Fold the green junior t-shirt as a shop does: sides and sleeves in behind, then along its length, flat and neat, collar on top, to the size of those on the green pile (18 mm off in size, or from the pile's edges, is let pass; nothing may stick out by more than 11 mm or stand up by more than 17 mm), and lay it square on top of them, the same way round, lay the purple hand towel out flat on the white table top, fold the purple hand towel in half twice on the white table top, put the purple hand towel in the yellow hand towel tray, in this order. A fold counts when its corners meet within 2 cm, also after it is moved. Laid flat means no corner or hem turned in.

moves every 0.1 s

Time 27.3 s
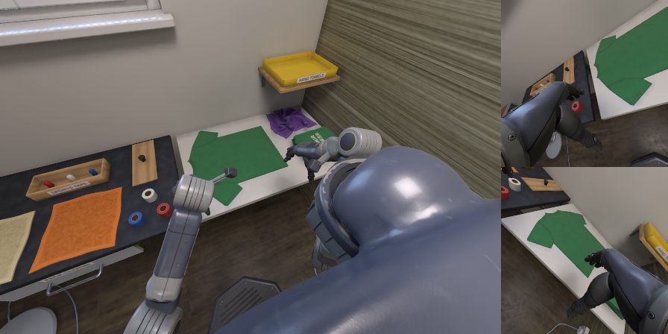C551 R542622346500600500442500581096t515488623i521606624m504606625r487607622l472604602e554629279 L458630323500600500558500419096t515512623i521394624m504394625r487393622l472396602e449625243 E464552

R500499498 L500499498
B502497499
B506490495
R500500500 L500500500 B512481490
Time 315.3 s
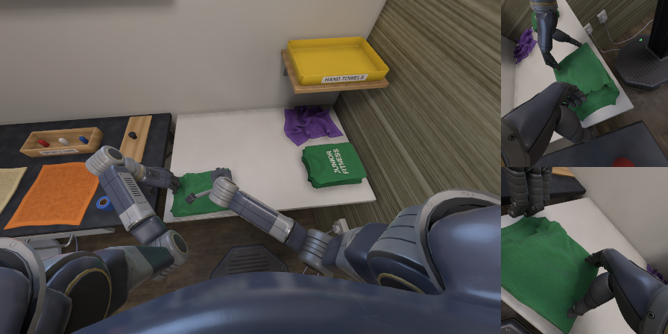C559 R469669326500600500469500595096t515488623i521604625m504606625r488606621l472604603e546629262 L416661318476597498405476480059t515491624i521416625m504416625r488415622l473413609e445627261 E494560

R500500500
hold
hold
hold
R508495499501501500500t500505501i500499500r500496500l500497502 L506499500500500499500t500508500i500492500m500492500r500492500l500493499
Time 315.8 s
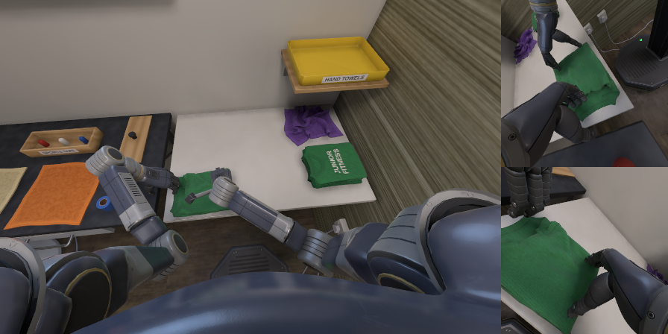C559 R469669326500600500469500595096t515488623i521604625m504606625r488606621l472604603e546629263 L416661318476597498405476479059t515491624i521416625m504416625r488415622l473413609e445627261 E494560

R515490498502502501500t500512503i500496501m500498500 L511499501500500498500t500516500i500483500m500483500r500485499l499486496
R519487496503502501500t500503501i500498501m500497500l500498501 L515499502500501497500t500520499i500480499m500479500r500482500l499484494
R521486496504502501500t500506501i500501500m500498500r500499500 L517499502501501497500
R524485496504503501500t500513502i500498501m500497501 L519500502501501496500r500492500
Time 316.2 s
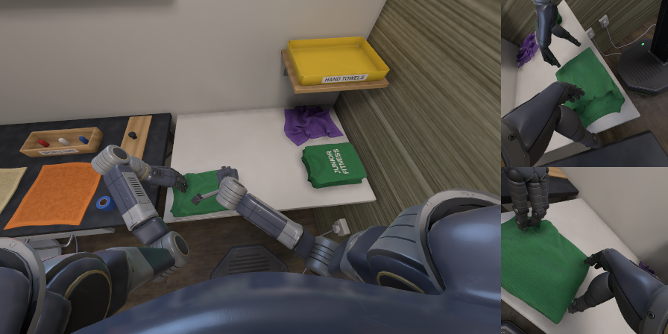C559 R476664325499600504472496596092t515495625i521600626m504603625r488602621l472601604e550630257 L422661319480598498404480480096t515510624i521395624m504396626r487397622l472397603e446627260 E494560

R526485495504503501500t500501500i500502499m500499500 L520500503501501495500
R528486494504503501500t500505501i500498501m500497500 L521500503500501495500t500501500m500499500
R530488494504504501500t500490498i500503499m500499499 L522500502500501495500
R532492494504504501500 L523500502500501495500
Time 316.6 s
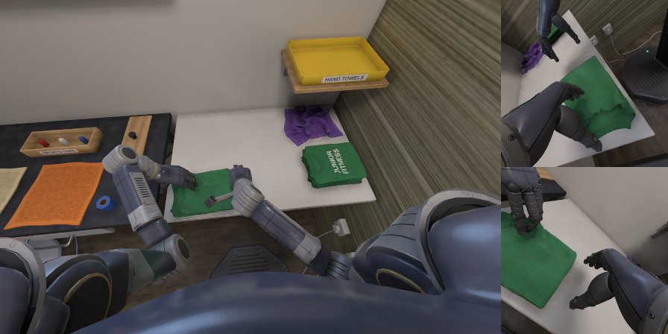C559 R489658324497599510477489597084t515500626i521599626m504601625r488602621l472601604e558629247 L431662321487599499402487482096t515512623i521394624m504394625r487393622l472396602e448628259 E494560

R533496493505503501500 L523501502501501495500
R534498492506502501500 L522503502501501496500
R536499492506503501500 L521504502501501497500
R536500492507503501500 L520507501500501497500
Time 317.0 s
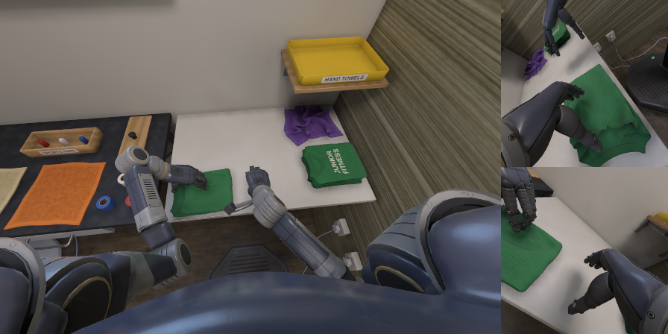C559 R504657321496598519482481597093t515493624i521601625m504601625r488602621l472601604e566625232 L441663323493600500402493483096t515512623i521394624m504394625r487393622l472396602e449628256 E494560

R536500492507502500500 L519509501500501497500
R536500492506502500500 L516510501
R535500491506502501500 L514509501501500498500
R534500491506502501500 L512509501501501498500
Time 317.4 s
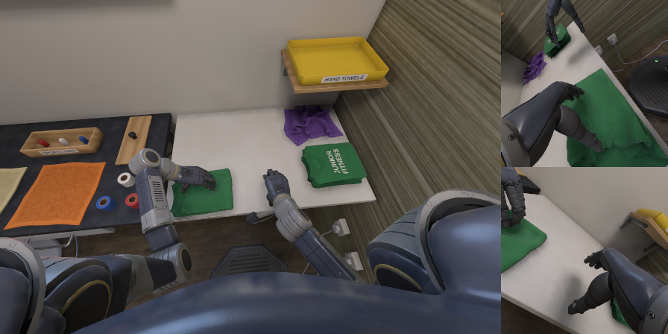C559 R519657318496596528485471595093t515493624i521601625m504601625r488602621l472601604e574616216 L448667323497600500401497484096t515512623i521394624m504394625r487393622l472396602e449629254 E494560

R532500491506502501500 L510509500500501498500
R531501492505502501500 L506511500
R529501492505502501500 L502515500
R526500493505502500500 L500515499
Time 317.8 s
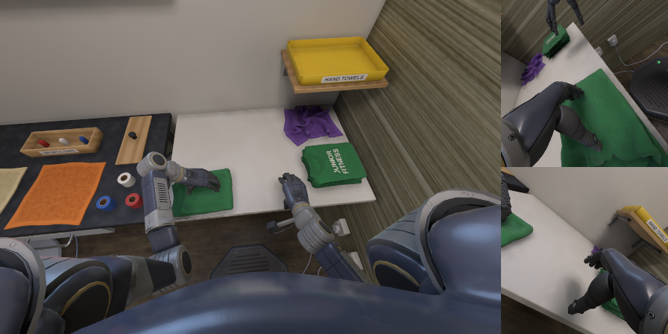C559 R533657315495593536488464592093t515493624i521601625m504601625r488602621l472601604e576606204 L451673324498600499401498485096t515512623i521394624m504394625r487393622l472396602e449629253 E494560

R524500493504502500500 L499513499
R521500493503502501500 L499510499
R518500494503501501500 L500507499
R510500497 L500504499
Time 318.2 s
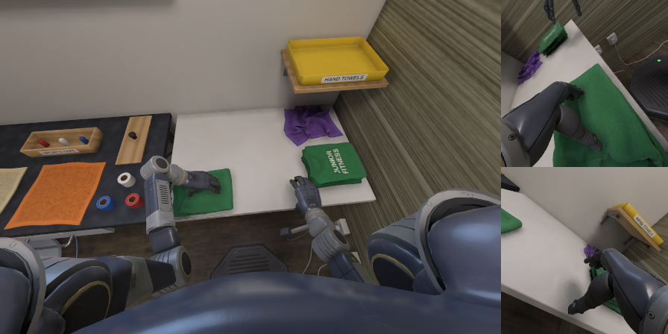C559 R542657313495591541491458591093t515493624i521601625m504601625r488602621l472601604e572600197 L451677324499600500401499485096t515512623i521394624m504393625r488393622l472396602e449629253 E494560

hold
R500500499
hold
hold
